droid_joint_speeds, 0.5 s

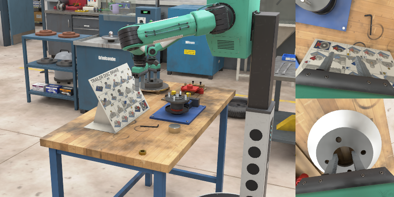R joints 73 41 -109 65 90 -56 -48, 663 -386 60, 1 0 -100, 96 -27 1, 39. L joints 78 37 -105 108 73 -72 75, 510 139 171, 0 0 -100, 1 100 0, 60. Torso joints 877. Base. Camera -407 2125 806, 38 -87 -30, -92 -40 0

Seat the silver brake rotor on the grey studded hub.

[0.20, 0.13, -0.09, 0.59, -0.18, -0.10, 0.81, 0.44, 0.00, 0.01, 0.00, 0.02, -0.01, 0.00, 0.01, 0.45, 0.000, 0.000, 0.000, 0.000]
